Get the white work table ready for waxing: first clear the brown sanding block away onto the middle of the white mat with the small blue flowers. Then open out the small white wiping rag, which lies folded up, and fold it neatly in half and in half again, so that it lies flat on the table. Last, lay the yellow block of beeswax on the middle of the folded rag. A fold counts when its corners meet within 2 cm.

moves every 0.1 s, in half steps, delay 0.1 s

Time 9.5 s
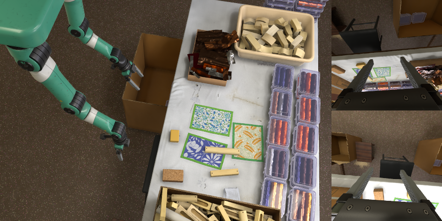C561 R447917426500600500520500598080e405812438 L466916529547588490520500598080e398815543

hold
R515498496497500493500 L507494507498490499500
R540496489495500482500 L517482517494476498500
R552484485492500473500 L526472526490464497500
R544464490491500467500 L531468529488458496500
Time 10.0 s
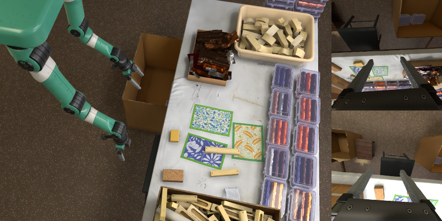C561 R452916424509600498520501598080e404812439 L468913532549587493509503600080e397814543

R521444498491500467500 L532468530489456495500
R505428506493500468500 L531468529489456495500
R499420509493500468500 L532468530489456495500
R496416509493500468500 L532468530488456496500
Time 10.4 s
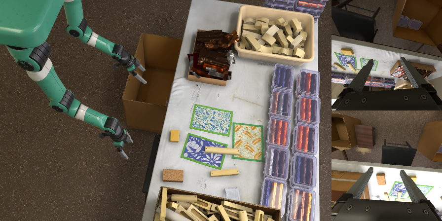C561 R455904424528596493521501598080e387815444 L473908537552586500483510598080e396814543

R495412511493500468500 L532468530488456496500
R495406511493500468500 L531466529488456496500
R495402511493498468500 L531468529489456495500
R495400511495498469500 L532468530491456496500
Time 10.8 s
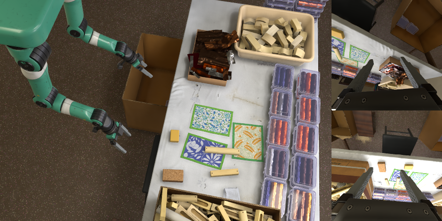C561 R454888426545589489521501598080e370813448 L479902542553585508457518589080e397814543

R495400511495500472500 L534468529491456496500
R496400512496500475500 L534466529488456496500
R496400512497500476500 L531468529488456496500
R495400511496500478500 L532468530488456496500
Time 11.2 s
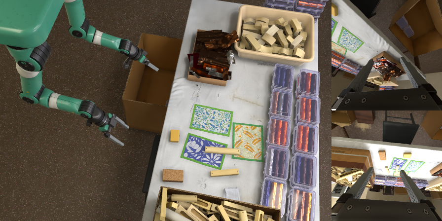C561 R453870428559580487521501598080e359810451 L485896547551584516436525573080e400815542

R495400511496500478500 L531468529489458495500
R495400511496500478500 L531468529489458495500
R497420508497498483500 L524474522492466497500
R499454504 L515484513
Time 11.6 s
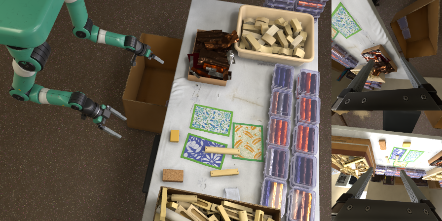C561 R452853430568572485521500598080e350806452 L490891552548584523421531552080e404815542

R500484503
hold
L500502500500500500500
hold
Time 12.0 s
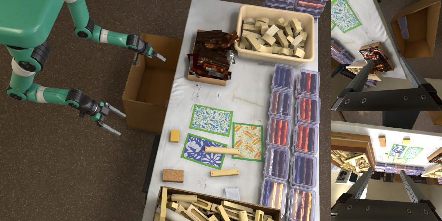C561 R452851430569571486520500598080e350805452 L491890553548584524419531550080e405815542

L500500500
B500500498
B501501492
B503502484
B505502475
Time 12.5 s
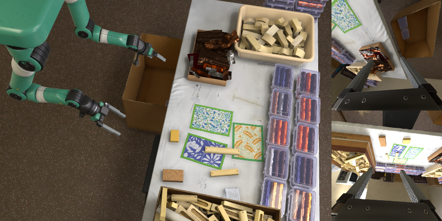C561 R451851430569571485521500598080e349805453 L492890552548585524420531551080e407815542

B506503467
B508504458
B509505451
B511505444
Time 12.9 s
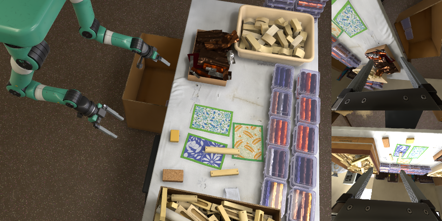C561 R448851425567571478531500595080e348805459 L500890543550584519425531559080e415815541

B511505437
B513505431
B514506426
B515507422
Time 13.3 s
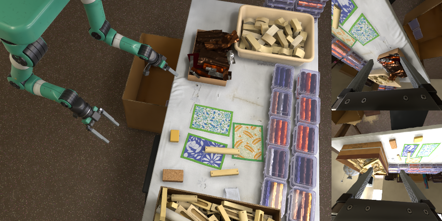C561 R440851418562571467547500588080e348805469 L512890524553585510437531571080e429815538

B515507417
B516507414
B516507412
B517507411
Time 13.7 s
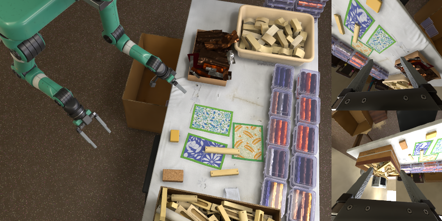C561 R428851411553571453566500575080e351805483 L523890497553584497455531584080e446815530

B517507410
B517507410
B516507411
B516507413
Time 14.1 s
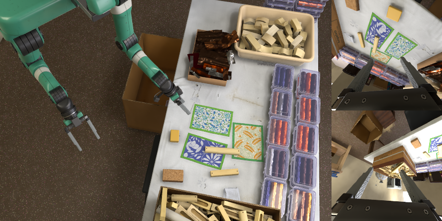C561 R414851407539571441583500556080e357805495 L528890467551584484477531592080e461815517

B515507416
B515507420
B514507424
B513506428
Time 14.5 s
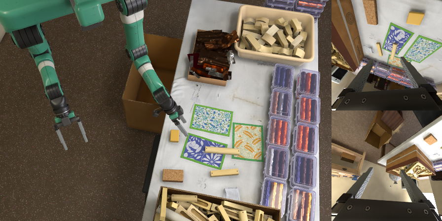C561 R400851406525571434594500535080e365805505 L524890438546585473499531595080e471815503

B512506434
B511505441
B510505448
B508504455
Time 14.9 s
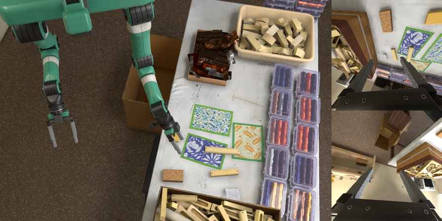C561 R390851408512571430598500518080e373805511 L518890417540584465516531594080e477815491

B507503462
B505502471
B504502479
B502501488
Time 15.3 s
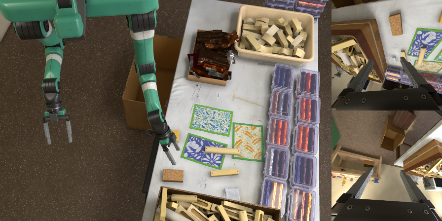C561 R384851410505571430600500508080e377805514 L512890406536584461526531591080e478815485

hold
hold
hold
hold
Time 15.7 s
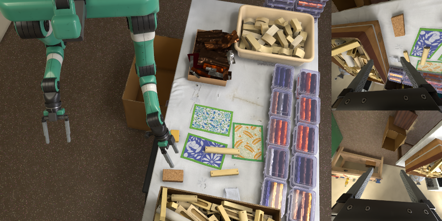C561 R383851410504571430600500506080e377805514 L511890404536585460527531591080e479815484

hold
R500502500 L500502500
R500510500e500510500 L500510500e500510500
R500522500e500522500 L500522500e500522500
R500536500e500538500 L500536500e500538500
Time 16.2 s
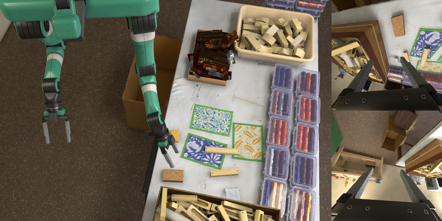C561 R383853410504571430600500506080e377807514 L511892404536585460527531591080e479816484

R500548500e500546500 L500548500e500546500
R500560500e500550500 L500560500e501550496
R500562500e500550500 L500560500e501550496
R500556500e500550500 L500556500e500550497
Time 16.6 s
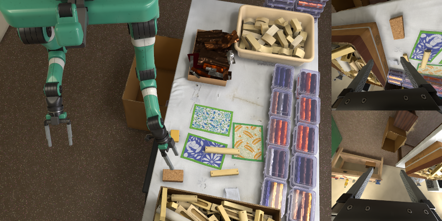C561 R383863410504571430600500506080e377815514 L511901404536585460527531591080e479825484

R500550500e500550500 L500552500e500550500
R500546500e500550500 L500548500e500550500
R500548500e500550500 L500548500e500550500
R500550500e500550500 L500548500e500550500
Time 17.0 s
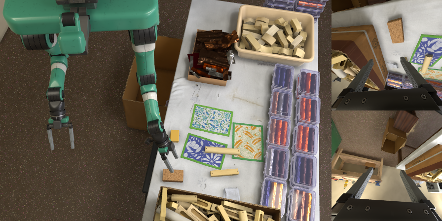C561 R383871410504571429600500506080e377824514 L511910404536584460527531591080e479834484

R500552500e500550500 L500550500e500550500
R500548500e500550500 L500548500e500550500
R500550500e500550500 L500550500e500550500
R500548500e500550500 L500548500e500550500
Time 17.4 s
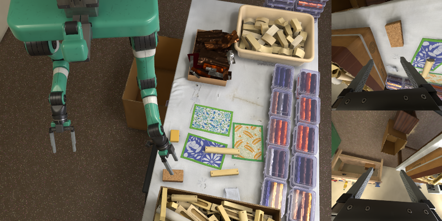C561 R383880410504571429600500506080e377833514 L511919404536584460527531591080e479842484

R500548500e500550500 L500548500e500550500
R500548500e500550500 L501548498e500550500
R500548500e500550500 L500550500e500550500
R500546500e500550500 L500546500e499550502
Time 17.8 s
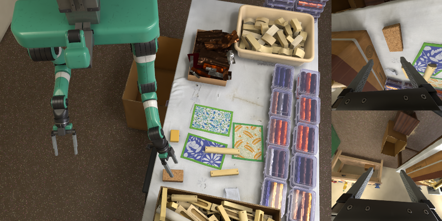C561 R383889410504571429600500506080e377842514 L511928404536585460527531591080e479851484

R500536500e500548500 L500534500e499548504
R500522500e500532500 L500520500e499532504
hold
hold
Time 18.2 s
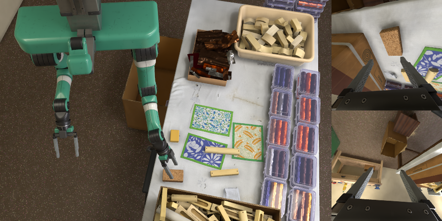C561 R383894410504571429600500506080e377848514 L511932404536584460527531591080e479858484

hold
R500506500 L500506500
R500516500e500516500 L500518500e500518500
R500528500e500530500 L500530500e500530500
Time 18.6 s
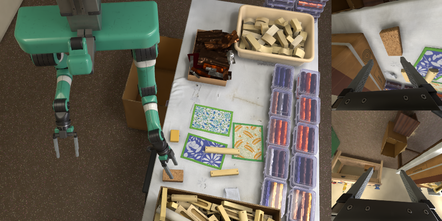C561 R383895410504571429600500506080e377848514 L511933404536585460527531591080e479858484

R500530500e500534500 L500530500e499534502
R500518500e500520500 L500518500e499522502
hold
hold
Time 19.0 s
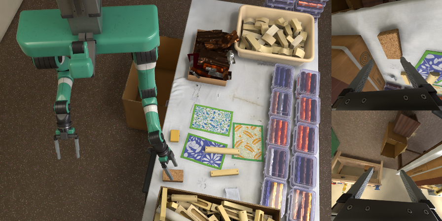C561 R383898410504571429600500506080e377853514 L511937404536584460527531591080e479862484

hold
L504530501513500502500
L507558500528500505500
L508576499537500507500
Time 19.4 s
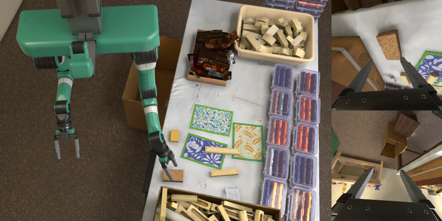C561 R383898410504571430600500506080e377853514 L512942405535587466527526593080e479862479

L506574499540502506500
L502568501539502508500
L502556501536500508500
L499534502
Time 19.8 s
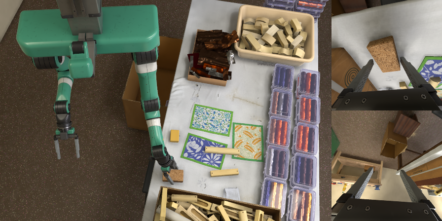C561 R383898410504571429600500506080e377853514 L513954404531594487527505596080e484858459

L499516504512500504500
hold
L499508504500500500460
L498508506500500500460
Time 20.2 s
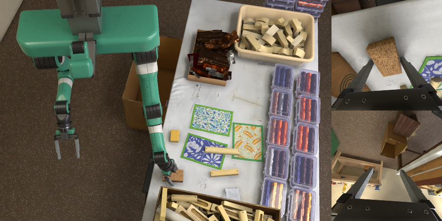C561 R383899410504571429600500506080e377853514 L513955404530595492527500596080e485856453

L498508506500500500460
hold
L500508507500500500460
L500508507500500500490
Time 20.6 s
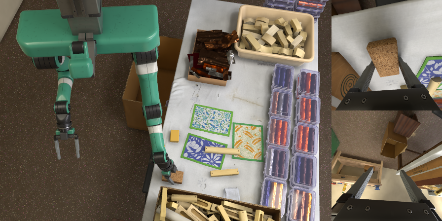C561 R383899410504571429600500506080e377853514 L513955404530595492527500596063e485856453

L500508507500500500490
L500508507500500500490
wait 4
L501490506490500497500
L500472507476500495500
L504448512466498493500
L514430525463496491500
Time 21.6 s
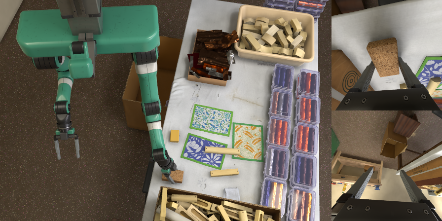C561 R383899410504571430600500506080e377853514 L513951405532593482527510596063e482860465

L531428546468492490500
L552448579481486492500
L567472603495482494500
L577490616505478493500
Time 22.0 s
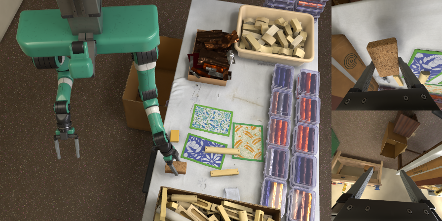C561 R383898410504571430600500506080e377853514 L520941416537588472521522595063e478862485

L578496619509478494500
L578498619509478494500
L578498619511478495500
L579498620512478496500
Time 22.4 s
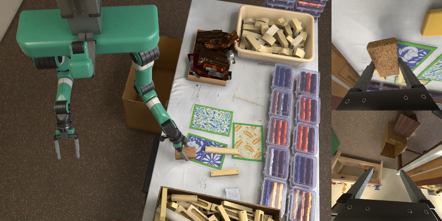C561 R383898410504571430600500506080e377853514 L534941436543588481509517598063e472862491

L579498620514478498500
L578500619513478499500
L578500619513478499500
L578498619512478501500
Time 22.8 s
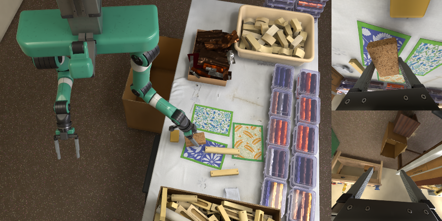C561 R383898410504571430600500506080e377853514 L548941456545589492496510599063e471862487

L578498619512478501500
L578498619509478501500
L576502617508478503500
L575504616507478507500
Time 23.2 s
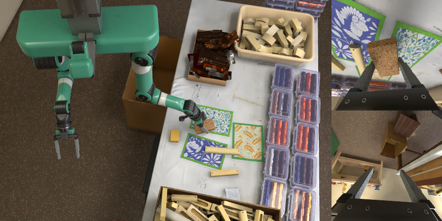C561 R383898410504571430600500506080e377853514 L562941477544590502484506598063e479862483

L565522602505480513500
L547554572504486522500
L527574541502494526500
L512572518
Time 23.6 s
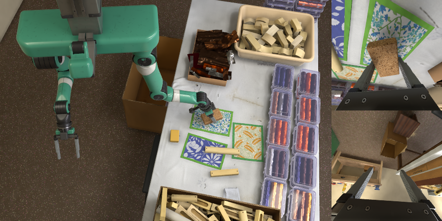C561 R383899410504571430600500506080e377853514 L571949491533594508474501597063e498860484

L503552507
L497530500
hold
L500502500
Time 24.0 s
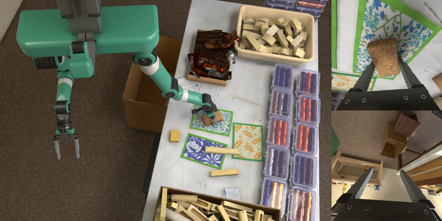C561 R383899410504571430600500506080e377853514 L571954492530595508475500597063e505857485

hold
hold
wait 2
L500500500500500500518
hold
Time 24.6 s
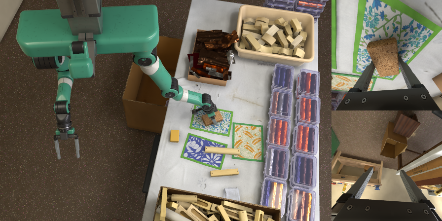C561 R383899410504571430600500506080e377853514 L572954492530595508475500597063e505857485

hold
hold
L500498500
L500470500501500496500
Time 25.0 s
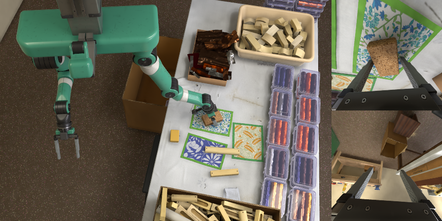C561 R383899410504571430600500506080e377853514 L572954492530595508475500597080e505857485

L500438500501500488500
L499414492501504481500
L496412475500510473500
L496422450499518470494
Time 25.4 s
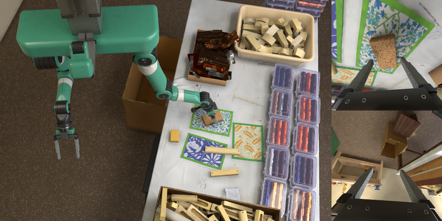C561 R383899410504571429600500506080e377853514 L572944491537593508476501597080e492861484

L491440425498530474500
L491456408501538481491
L491464395500544486500
L491468391499544487496
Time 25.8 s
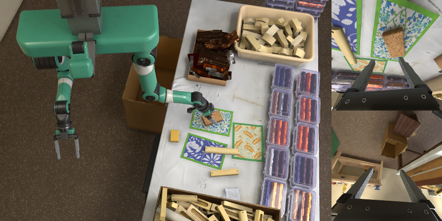C561 R383899410504571429600500506080e377853514 L570933479551586500494504600070e480862483

L488468389499546487500
L490468390501546488496
L488468389500546490500
L488468389500544490496
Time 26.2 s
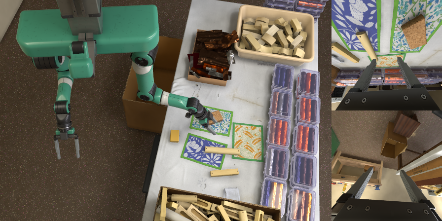C561 R383899410504571429600500506080e377853514 L568928459555582486521502598062e477862484

L488468389500544490500
L488466389501544488496
L490468390500546490500
L490468390500546490496
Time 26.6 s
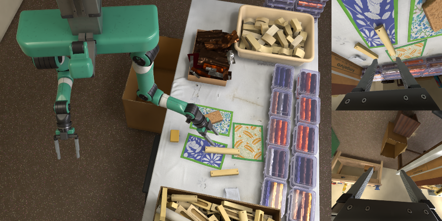C561 R383899410504571429600500506080e377853514 L566922440555579472546499589054e479862483

L490468390501546488500
L488468389503544490496
L490468390501544488500
L490466390501544488496
